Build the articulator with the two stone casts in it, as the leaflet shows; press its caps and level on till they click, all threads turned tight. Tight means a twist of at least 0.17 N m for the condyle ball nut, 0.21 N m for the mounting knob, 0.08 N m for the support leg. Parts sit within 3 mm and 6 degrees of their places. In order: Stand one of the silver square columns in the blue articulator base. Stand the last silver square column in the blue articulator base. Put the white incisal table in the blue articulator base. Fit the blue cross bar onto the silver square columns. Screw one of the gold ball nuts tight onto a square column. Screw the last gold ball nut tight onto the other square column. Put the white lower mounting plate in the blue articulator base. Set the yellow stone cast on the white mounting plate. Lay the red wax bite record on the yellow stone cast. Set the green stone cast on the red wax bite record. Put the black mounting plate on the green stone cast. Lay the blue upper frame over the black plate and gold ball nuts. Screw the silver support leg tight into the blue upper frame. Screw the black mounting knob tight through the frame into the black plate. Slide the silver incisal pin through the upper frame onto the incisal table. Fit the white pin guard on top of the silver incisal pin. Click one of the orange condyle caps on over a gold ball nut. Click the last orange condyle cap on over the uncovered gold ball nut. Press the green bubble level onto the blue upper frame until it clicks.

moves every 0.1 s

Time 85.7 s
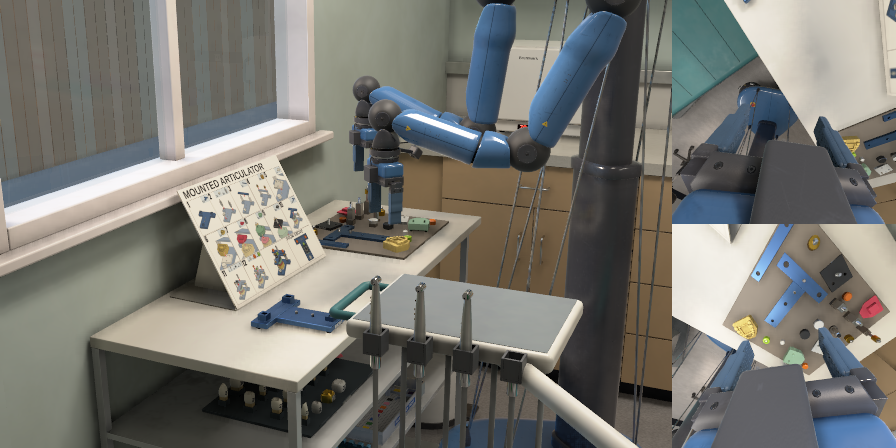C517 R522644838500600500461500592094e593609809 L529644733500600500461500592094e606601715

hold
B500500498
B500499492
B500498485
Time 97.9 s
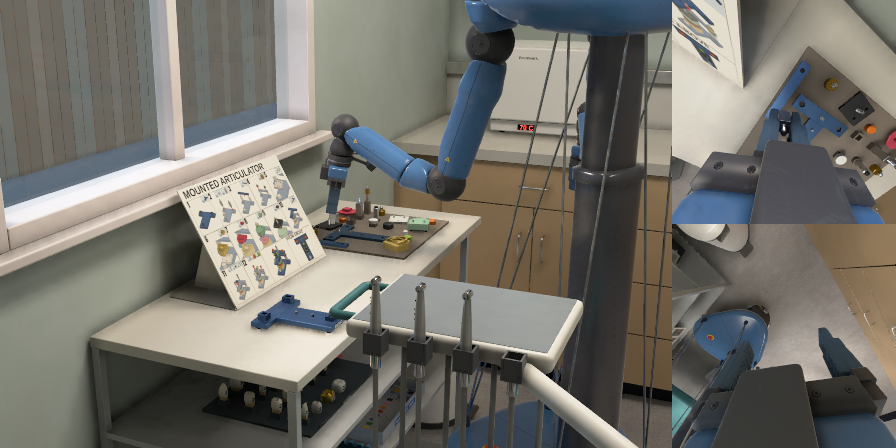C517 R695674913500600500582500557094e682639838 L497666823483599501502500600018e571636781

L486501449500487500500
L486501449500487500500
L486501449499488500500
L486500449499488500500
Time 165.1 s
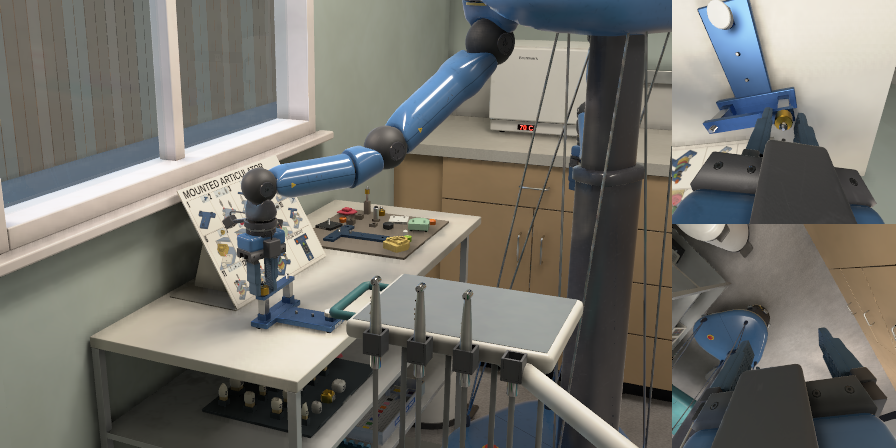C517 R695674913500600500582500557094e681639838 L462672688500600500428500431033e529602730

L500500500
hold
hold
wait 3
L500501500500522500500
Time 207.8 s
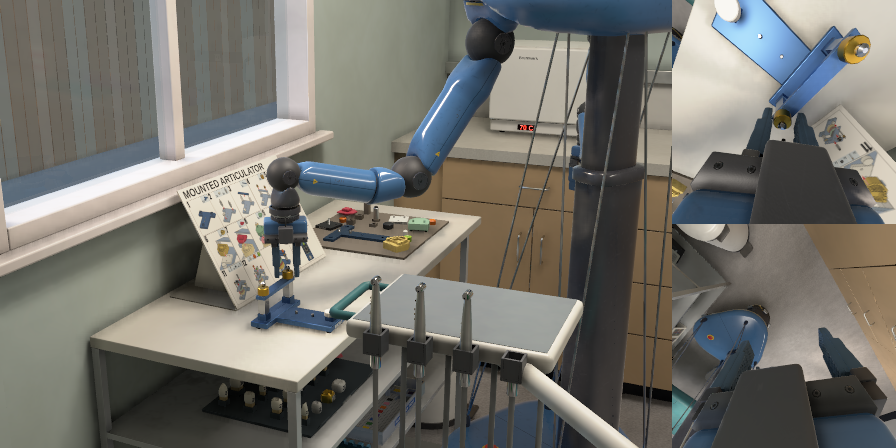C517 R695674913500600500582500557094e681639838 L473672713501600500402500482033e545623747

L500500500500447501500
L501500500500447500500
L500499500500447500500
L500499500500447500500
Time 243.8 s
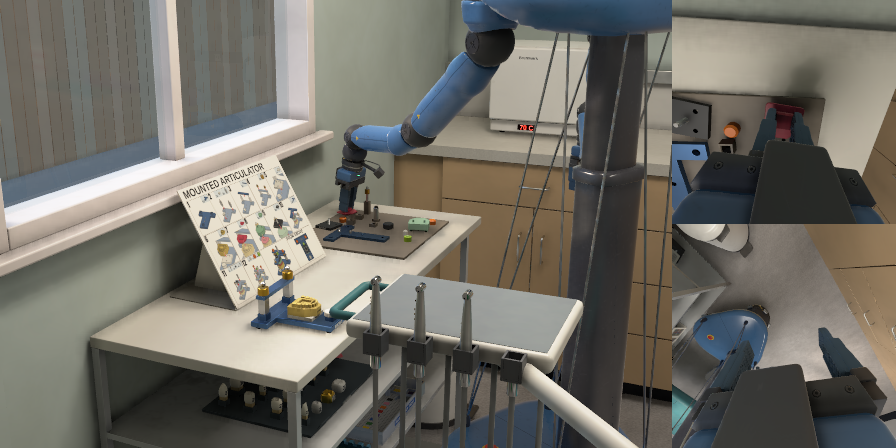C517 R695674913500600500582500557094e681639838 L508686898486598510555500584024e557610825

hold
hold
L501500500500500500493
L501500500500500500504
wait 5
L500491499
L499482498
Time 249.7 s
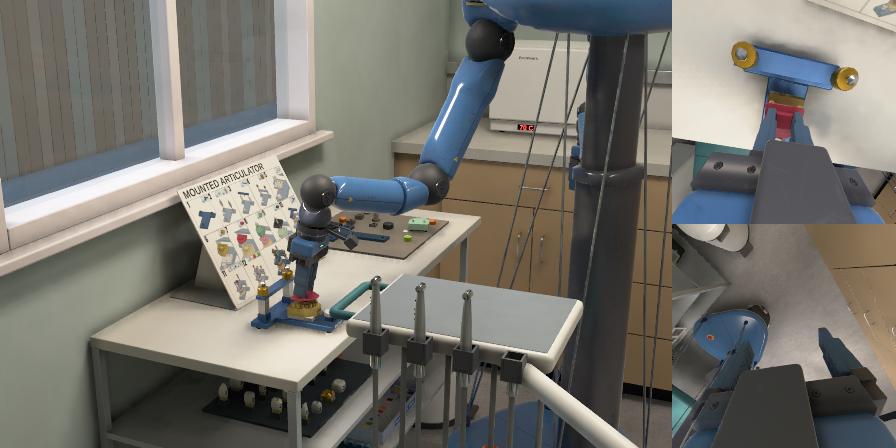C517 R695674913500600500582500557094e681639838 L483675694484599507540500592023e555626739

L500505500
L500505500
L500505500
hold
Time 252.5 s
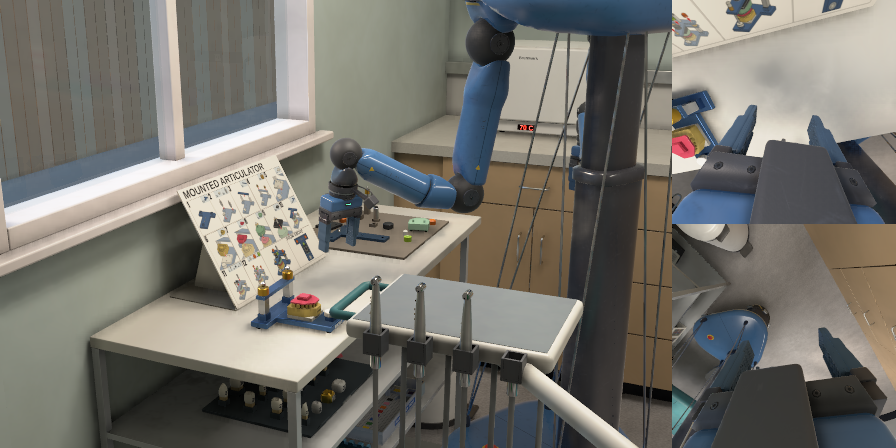C517 R695674913500600500582500557094e681639838 L502667749490599507577503564074e580638765

L520504550499511499500
L521504549499512499500
L522505549500512499500
L523505548500512499500
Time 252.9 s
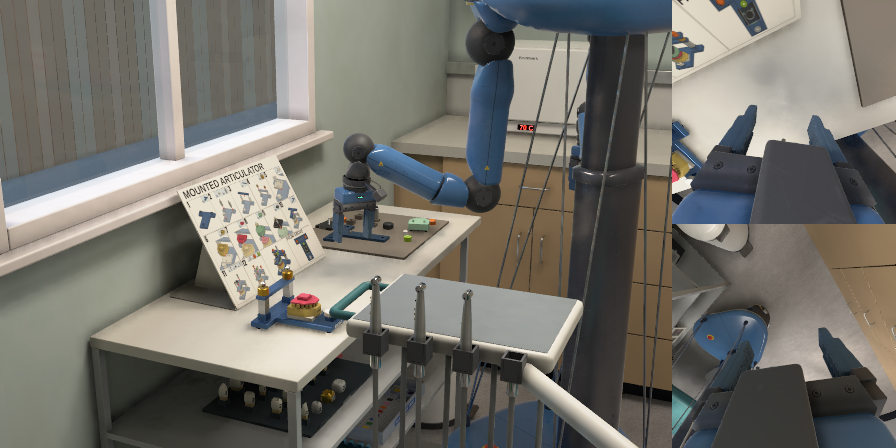C517 R695674913500600500582500557094e681639838 L512669774493600507588503547074e591639768

L523504548499512499500
L524504548499511499500
L525504547500511499500
L526504547500512499500
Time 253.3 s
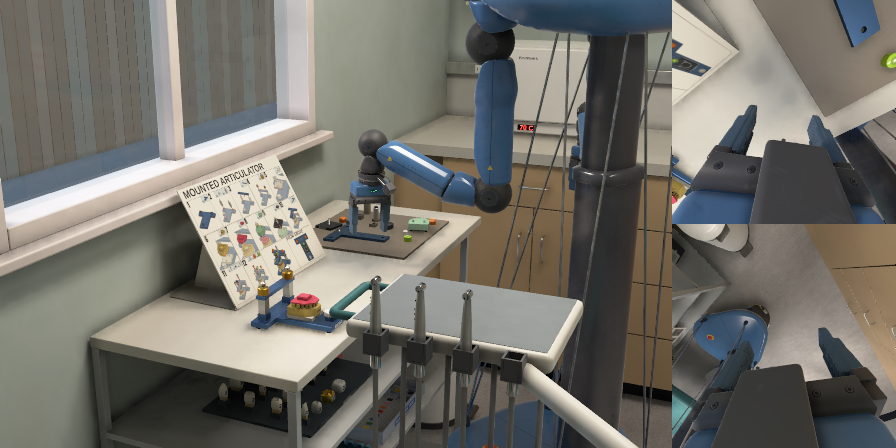C517 R695674913500600500582500557094e681639838 L523671795496600505595503530074e597639766

L527504547500512499500
L527504546499511499500
L528504546499511499500
L528503546500511499500
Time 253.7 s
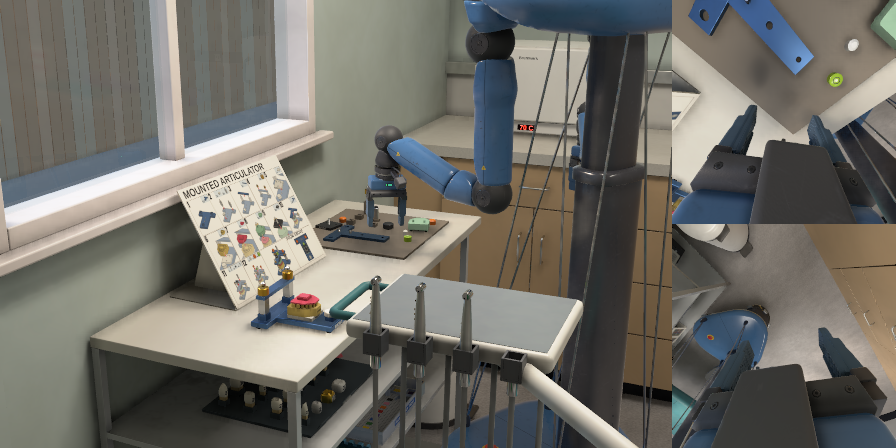C517 R695674913500600500582500557094e681639838 L536672815497600504599502513074e596639765

L529504545500511498500
L529504545499511498500
L528503546499511499500
L528504545499511499500
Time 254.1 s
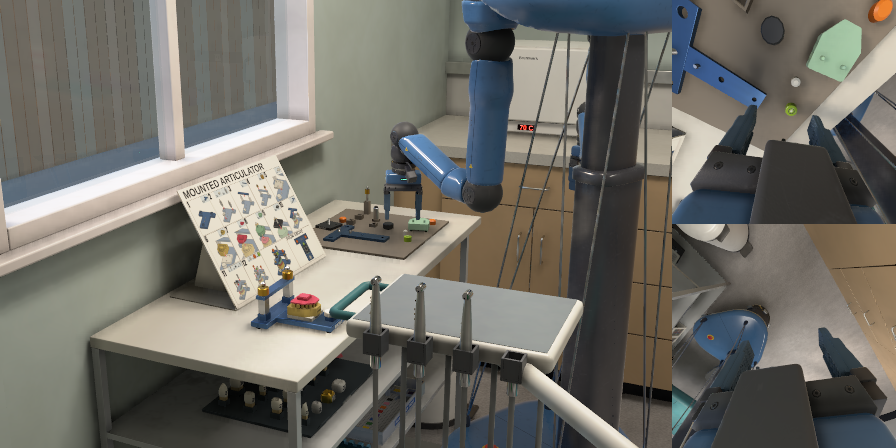C517 R695674913500600500582500557094e681639838 L548674835499600502600501496074e590639770

L527505543499510499500
L523505537499509499500
L518506528500507499500
L512506519500505499500
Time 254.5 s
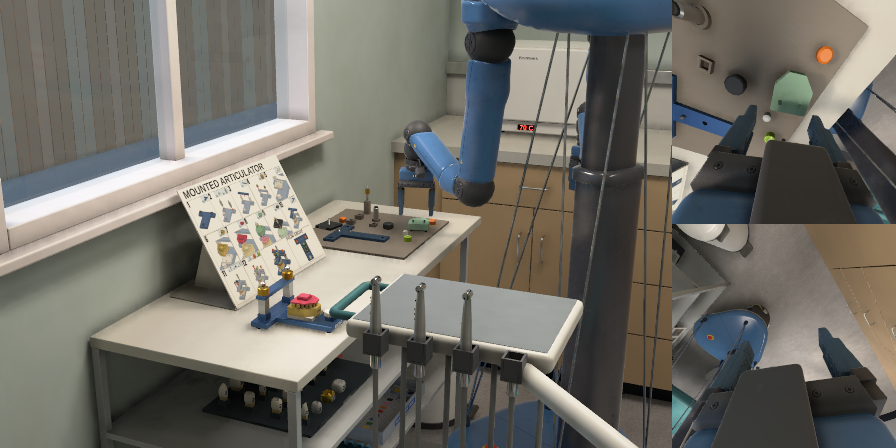C517 R695674913500600500582500557094e681639838 L559677851500600500598500483074e587638779

L506506511
L503505505501501500500
hold
hold
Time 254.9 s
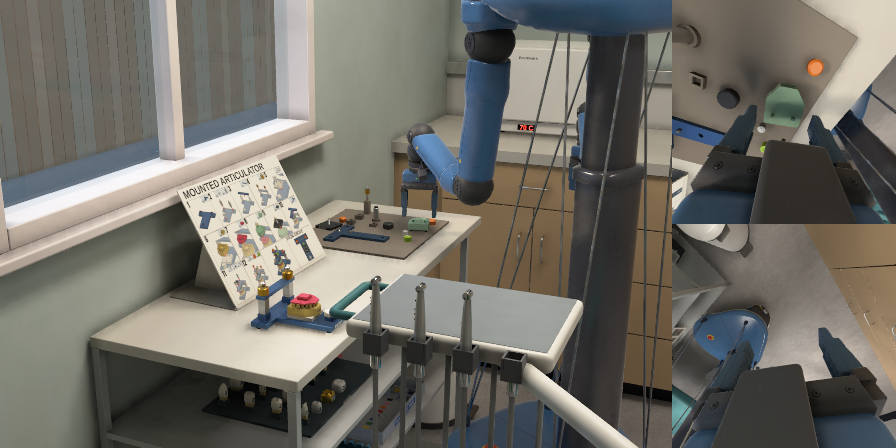C517 R695674913500600500582500557094e681639838 L561679854500600500598500480074e587638781

hold
L500505501
L500510501
L500513500
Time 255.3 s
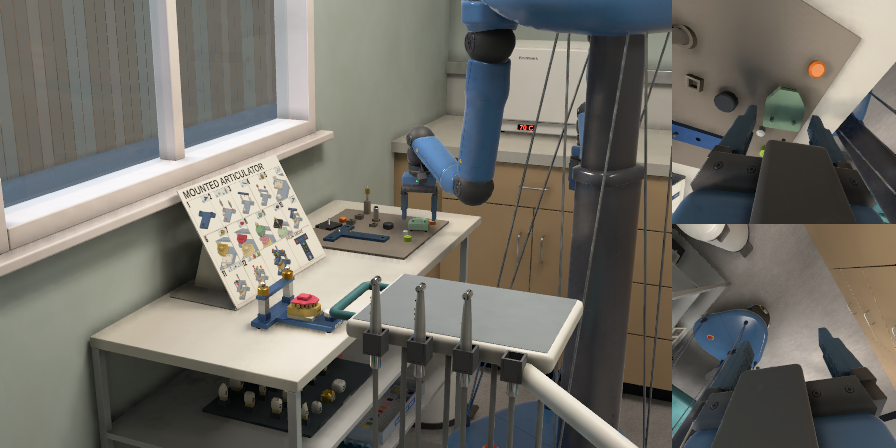C517 R695674913500600500582500557094e681639838 L561681854500600500598500480074e587638780

L500514500
L500512500
L500508500
hold
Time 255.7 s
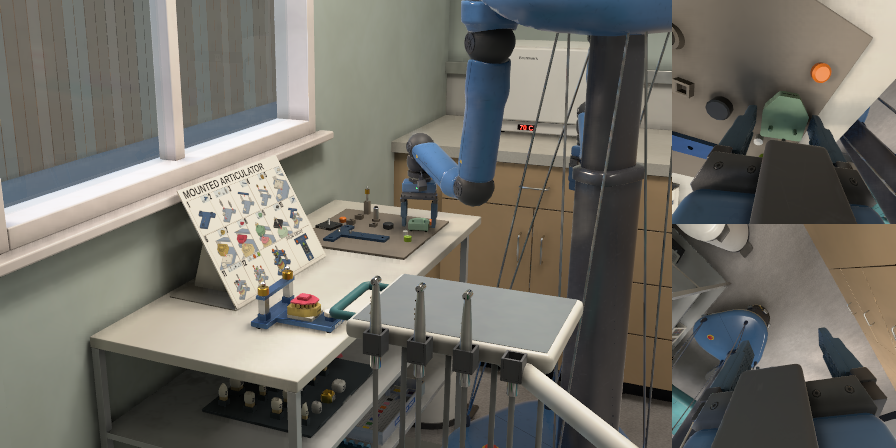C517 R695674913500600500582500557094e681639838 L560686854500600500598500480074e587638780

hold
L500500500500500500478
hold
hold
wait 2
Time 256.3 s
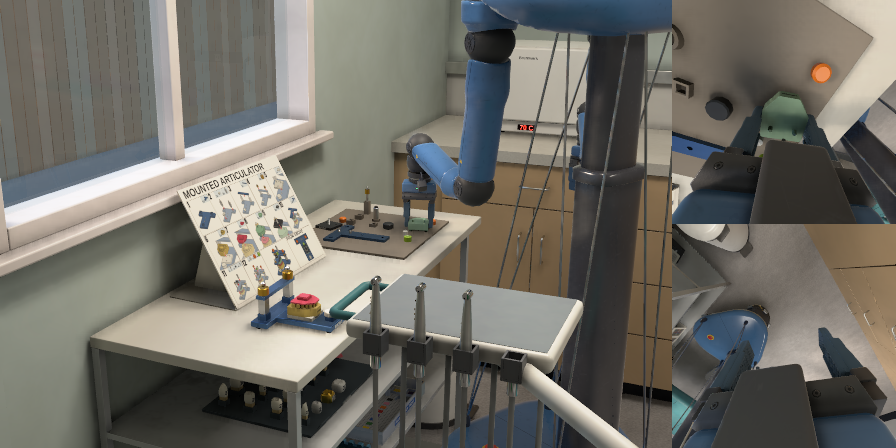C517 R695674913500600500582500557094e681639838 L560686854500600500598500480058e587638780

hold
hold
L500500499500500500493
hold
L500500500500500500504
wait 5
L500491500
L499482498500499500500
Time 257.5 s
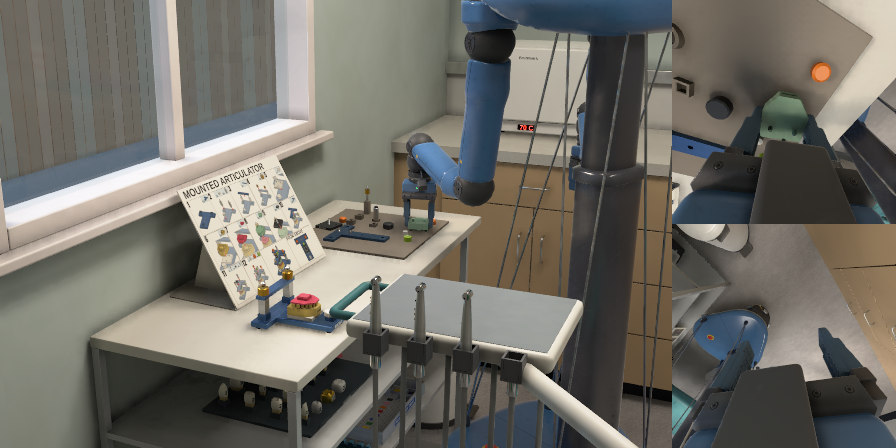C517 R695674913500600500582500557094e681639838 L561686854500600500598500480058e587638780

L494473491500493500500
L488468481501485501500
L480474470502476502500
L473485461502468503500
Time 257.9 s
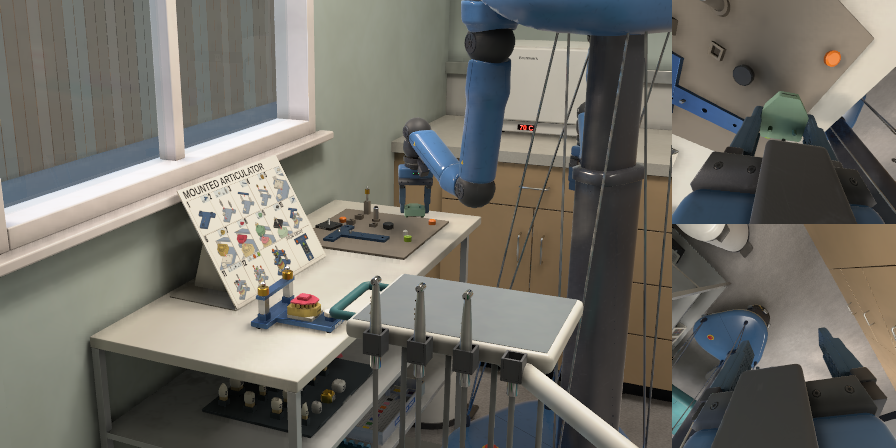C517 R695674913500600500582500557094e681639838 L555673846498600502600502502058e588638776

L470493456502464503500
L470497455503463503500
L470498455503463503500
L470498455503463503500
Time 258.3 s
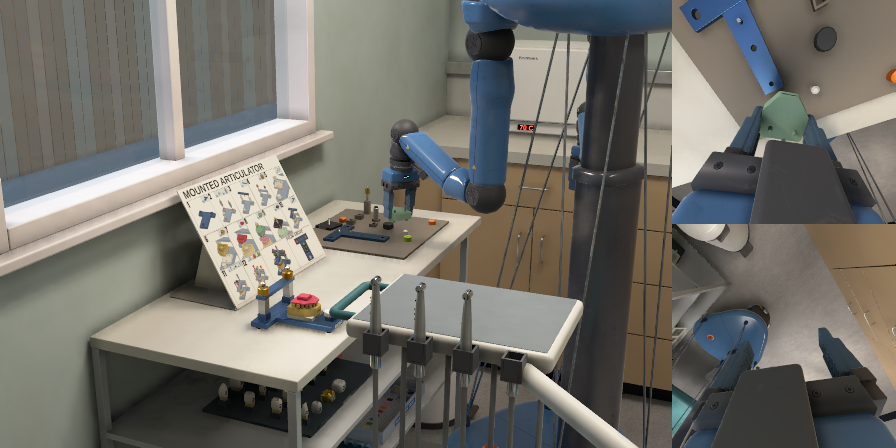C517 R695674913500600500582500557094e681639838 L543671829494600504587503549058e594639766

L470498454504463503500
L470498454504463503500
L470498454504463503500
L471498454504463502500
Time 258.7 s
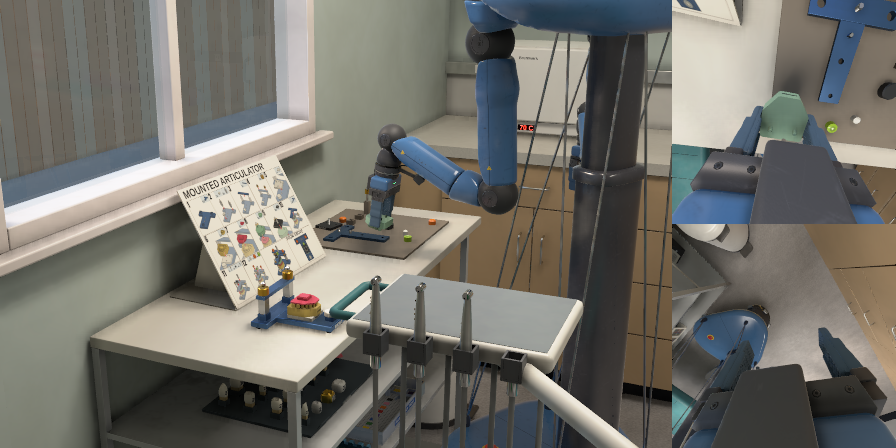C517 R695674913500600500582500557094e682639838 L530670809487599505546501589058e600638763

L472498453504463502500
L472498452504462501500
L473498452504462501500
L474498452504462500500
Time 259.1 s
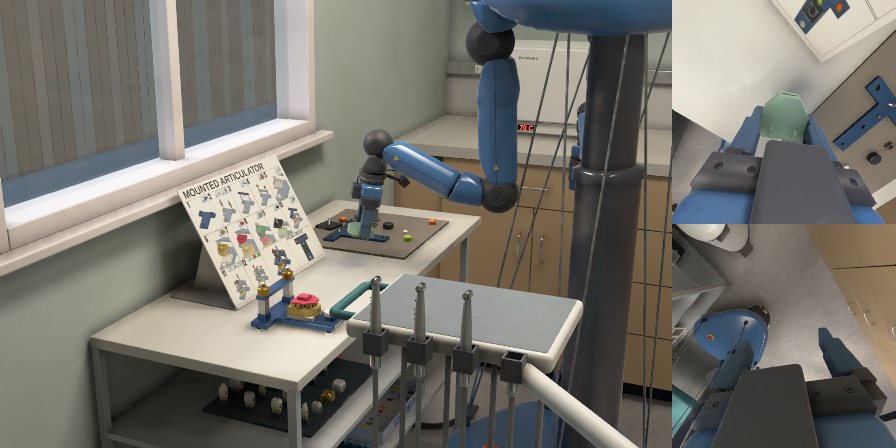C517 R695674913500600500582500557094e682639838 L518669788483599504490494599058e600639766

L475498451505462500500
L476498451505461499500
L477498450504461499500
L478498449504461499500
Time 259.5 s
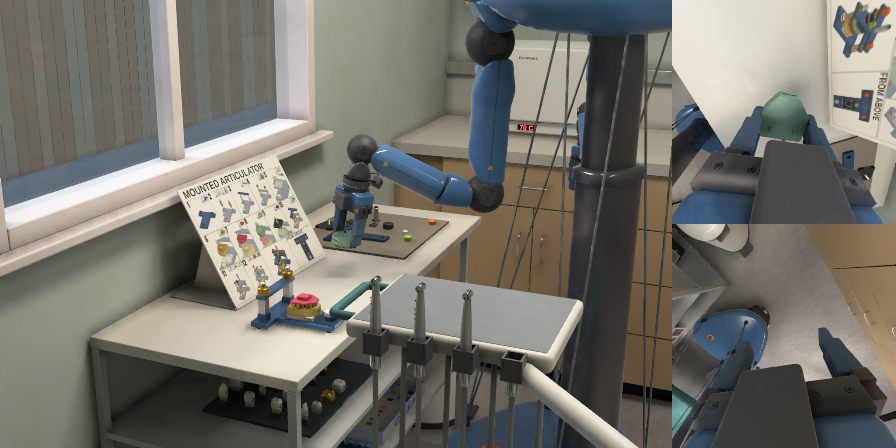C517 R695674913500600500582500557094e682639838 L506668764483599502431487571058e591639768

L479498449505460498500
L480498449505460497500
L482497449504460497500
L483497449503460497500
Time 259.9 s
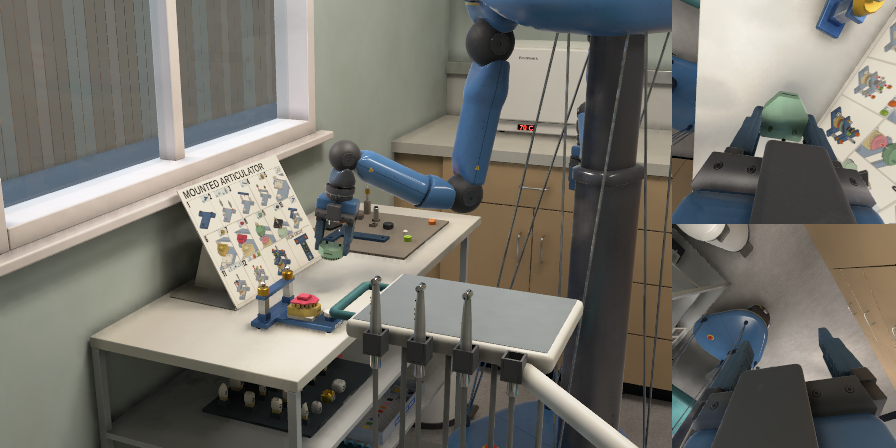C517 R695674913500600500582500557094e682639838 L497668741487599500402487517058e577638763

L483498448503460496500
L484498448504459496500
L484497448503459497500
L484497449502460496500
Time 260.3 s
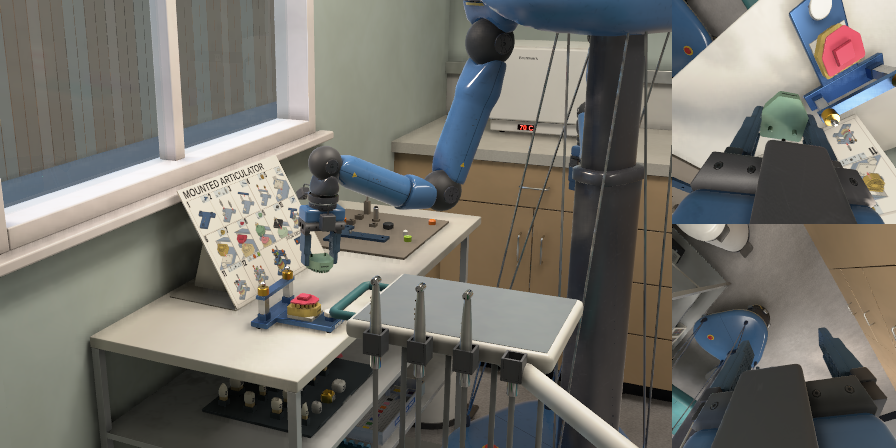C517 R695674913500600500582500557094e682639838 L490667718493600499411494456058e562633753

L485498451502462496500
L486499455501465497500
L489500463500471498500
L491502473500478498500
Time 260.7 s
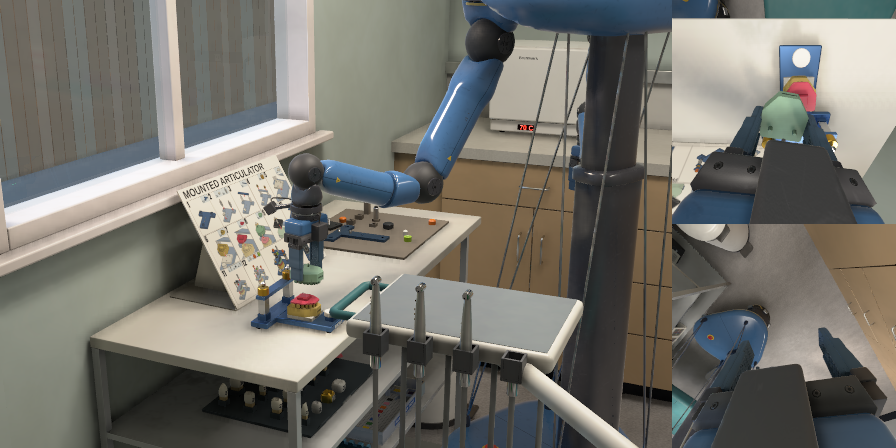C517 R695674913500600500582500557094e681639838 L485667700499600500441499419058e551625741

L494503483500486499500
L497503492499493500500
L499503497
hold
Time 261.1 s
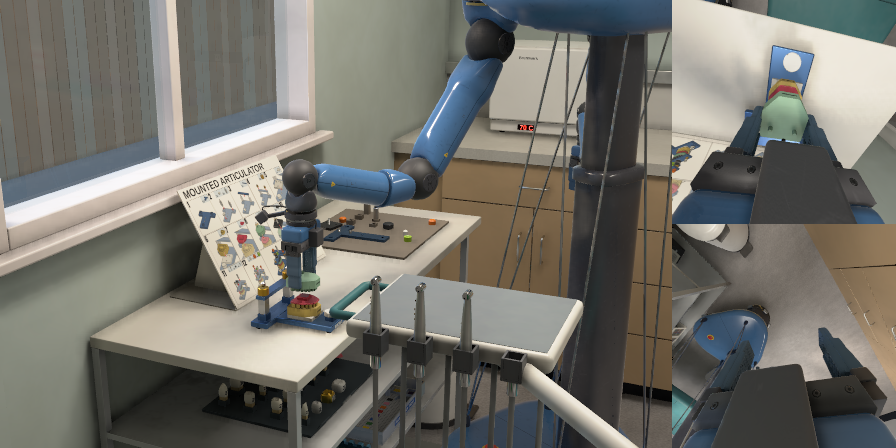C517 R695674913500600500582500557094e682639838 L483669694500600500457500410058e548622738

hold
hold
hold
L501504500501498500500
L502508499501496500500
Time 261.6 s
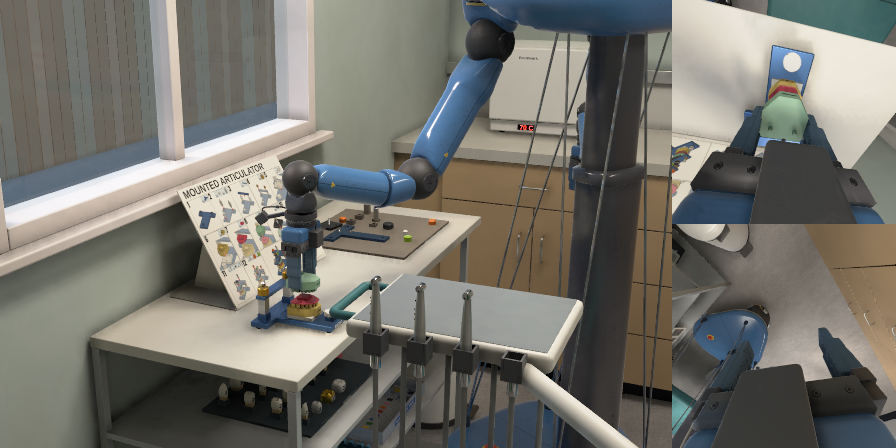C517 R695674913500600500582500557094e681639838 L483669694500600500458500409058e548622738

L501508499
L500505500
L500504500
L500505500
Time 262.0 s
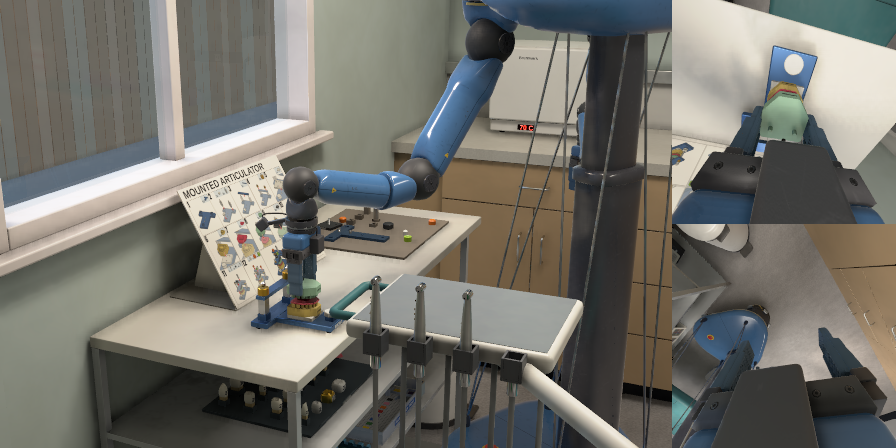C517 R695674913500600500582500557094e681639838 L483673694500600500460500408058e549622738

L501505500
L501505500
hold
hold
